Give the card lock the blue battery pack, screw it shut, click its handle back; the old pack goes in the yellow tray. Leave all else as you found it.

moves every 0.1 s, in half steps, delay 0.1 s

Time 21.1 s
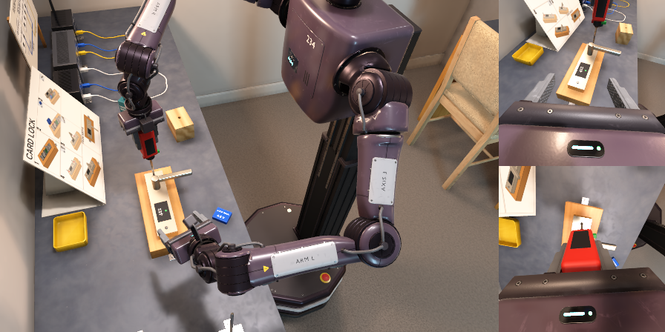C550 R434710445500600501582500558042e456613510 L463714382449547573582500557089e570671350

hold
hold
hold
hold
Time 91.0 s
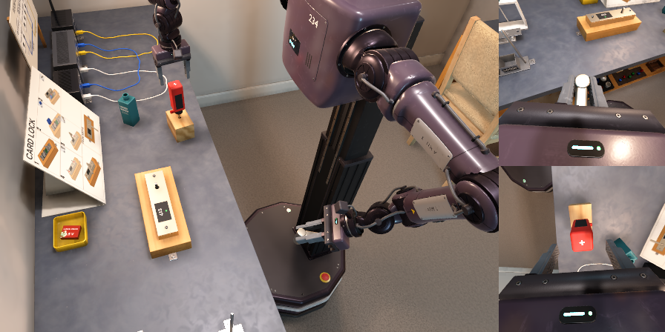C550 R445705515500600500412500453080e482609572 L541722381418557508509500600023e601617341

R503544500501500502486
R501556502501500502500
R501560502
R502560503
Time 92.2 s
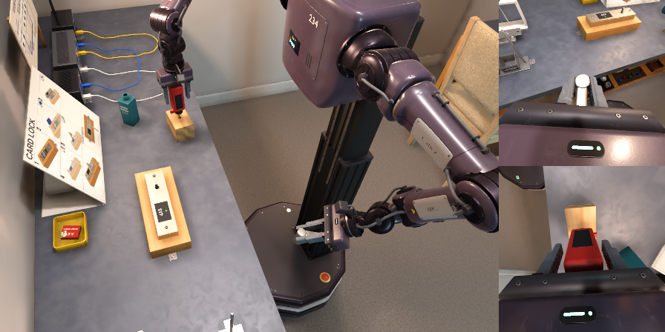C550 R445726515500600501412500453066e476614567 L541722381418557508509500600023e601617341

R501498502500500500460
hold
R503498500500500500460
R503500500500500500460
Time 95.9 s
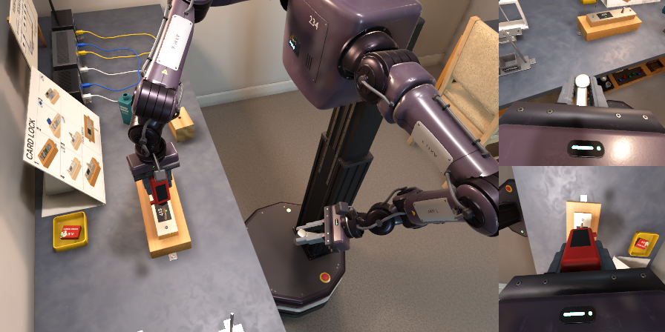C550 R451701397500600501412500453042e472607465 L541722380418557508509500600023e601617341

hold
hold
hold
hold
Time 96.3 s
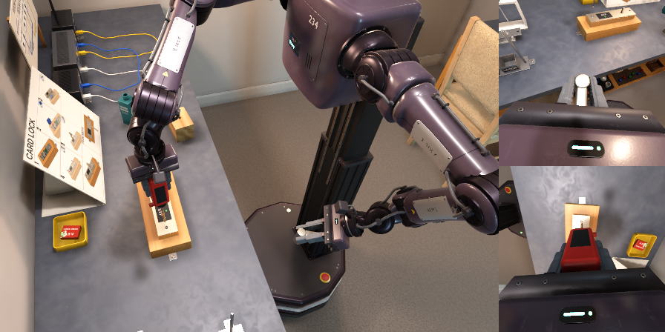C550 R450701398500600500412500453042e472607466 L541722381418557508509500600023e601617341

R504496505
R503496508
hold
hold
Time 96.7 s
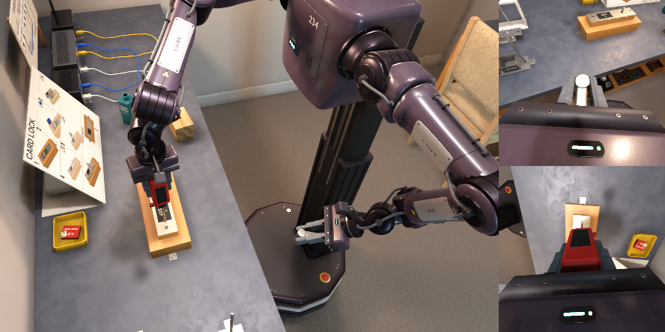C550 R451701398500600500412500453042e471607466 L541722380418557508509500600023e601617341

hold
hold
R501514507
R500532510
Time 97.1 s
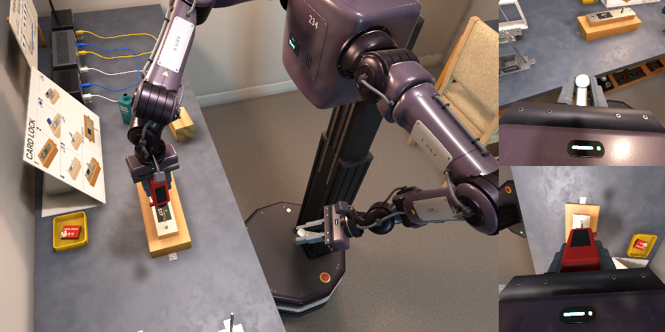C550 R450702398500600500412500453042e471608466 L541722381418557508509500600023e601617341

R500534510
R501524507
R502516506
R504510505
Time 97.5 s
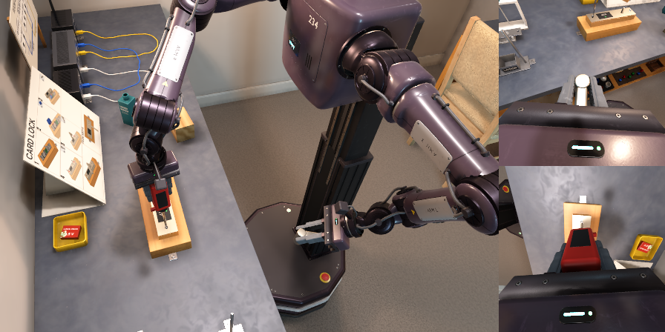C550 R450709399500600500412500453042e471612466 L541722381418557508509500600023e601617341

R502508503
R501508504
R502514506
R502518506
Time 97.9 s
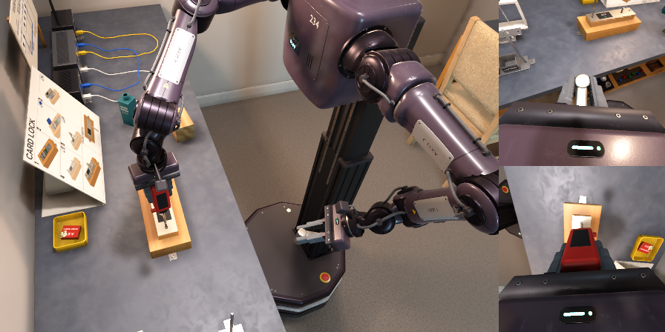C550 R450710399500600500412500453042e472613465 L542722381418557508509500600023e601617341

R501522504
R501526504
hold
hold
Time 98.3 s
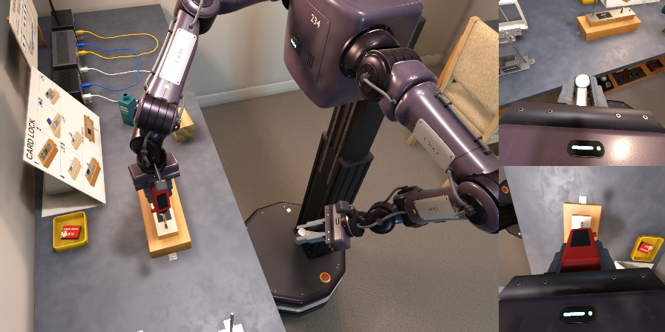C550 R450710399500600500412500453042e472613465 L542722381418557508509500600023e601617341

hold
hold
hold
hold
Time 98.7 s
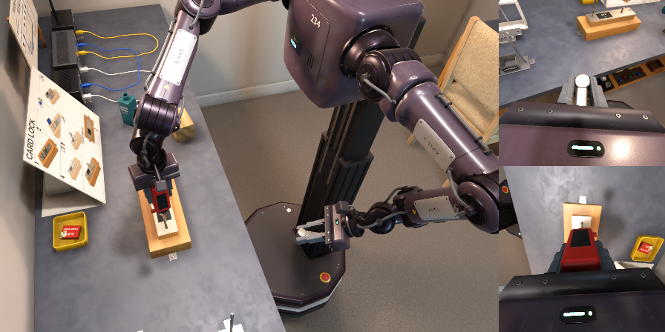C550 R450710399500600500412500453042e472613464 L542722381418557508509500600023e601617341

hold
hold
hold
hold
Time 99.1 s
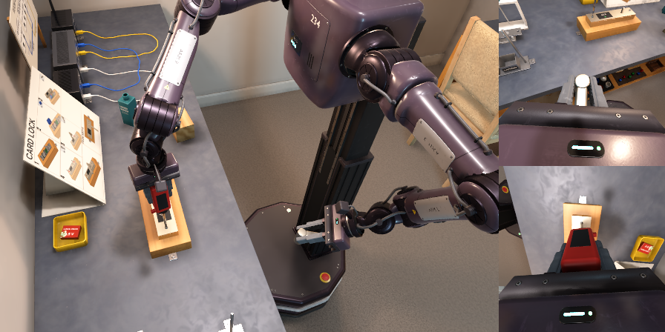C550 R450710399500600500412500453042e472613464 L542722381418557508509500600023e601617341

hold
hold
hold
hold
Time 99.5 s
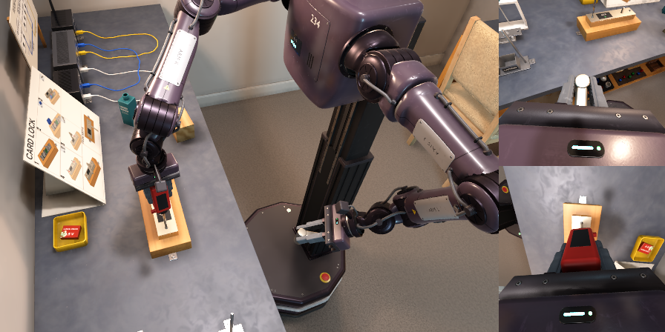C550 R450710399500600500412500453042e472613465 L542722381418557508509500600023e601617341

hold
hold
hold
hold
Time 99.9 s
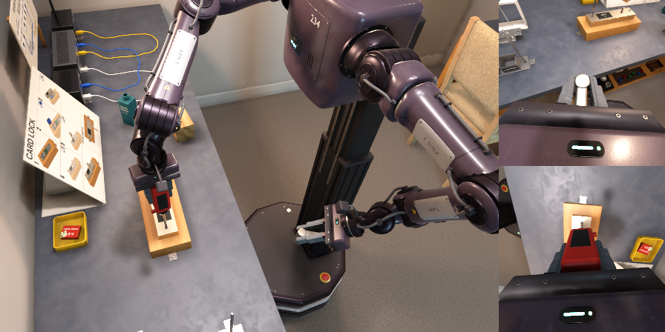C550 R450710399500600500413500451042e472613465 L542722381418557508509500600023e601617341

hold
hold
hold
hold
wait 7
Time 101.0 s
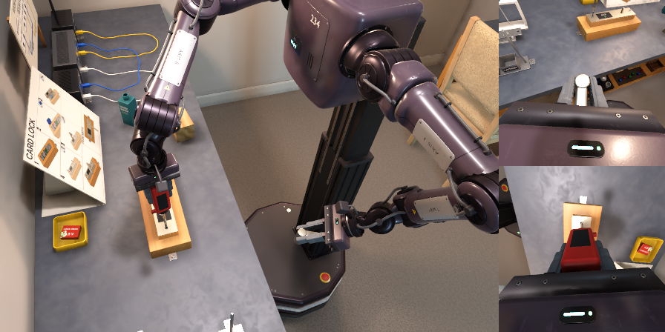C550 R450710399500600500412500452042e472613465 L542722381418557508509500600023e601617341

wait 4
R502512506500498500500
R502502506500494500500
R502486506500494500500
R502468509500496500500
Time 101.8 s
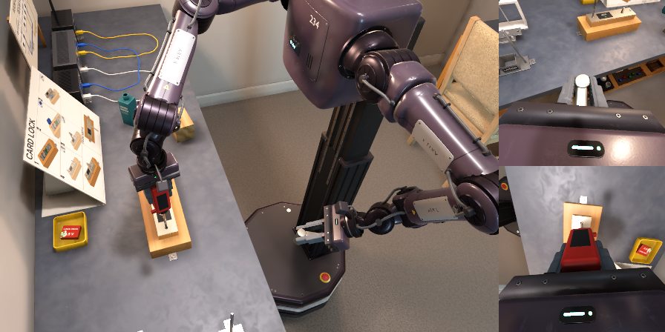C550 R450710399500600500414500449042e471612466 L541722380418557508509500600023e601617341

R497456528
R488458553
R474474584500502500500
R465488607500504500500
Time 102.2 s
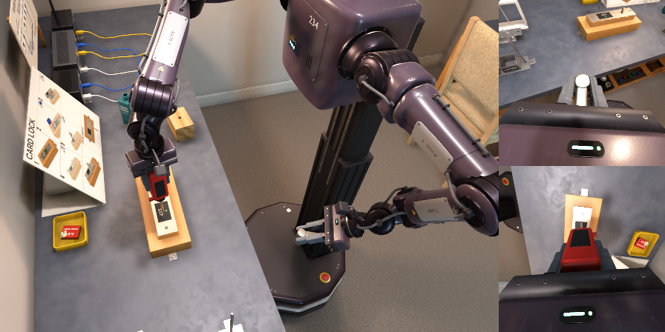C550 R448703406500600500414500448042e467607472 L542722380418557508509500600023e601617341

R462494617500504500500
R464494615502504499500
R464494610502504499500
R470496600500504500500
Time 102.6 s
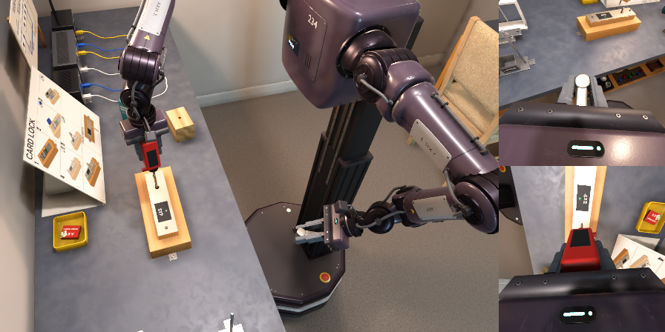C550 R438702434500600500413500452042e456602499 L541721381418557508509500600023e601617341

R478496579
R485494552500502500500
R494496528
hold
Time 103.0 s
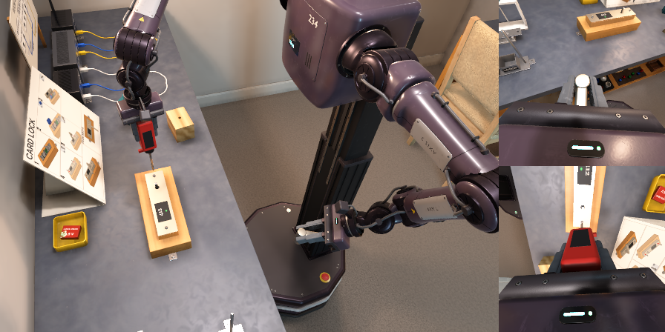C550 R434701446500600500412500453042e455601509 L541722381418557508509500600023e601617341

R500498503
hold
R501500504
R501512504
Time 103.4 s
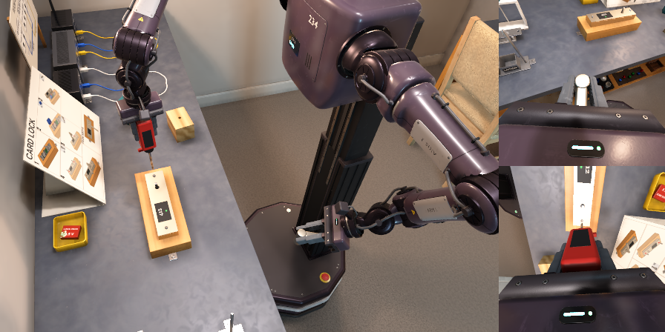C550 R434701446500600500412500453042e455601510 L541722380418557508509500600023e601617341

R498524504
R500528503
R501522502
R501514502
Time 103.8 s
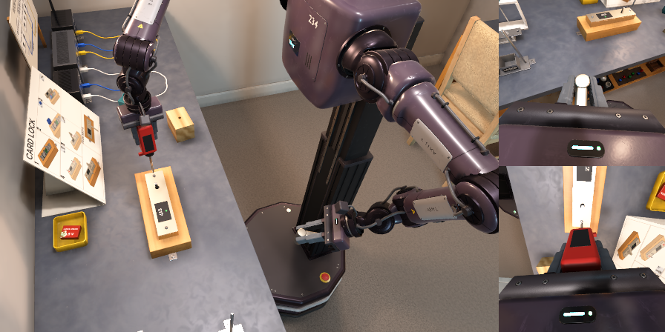C550 R433707446500600500412500453042e455604509 L541722381418557508509500600023e601617341

R502510503
R502506503
R502506503
R502508503
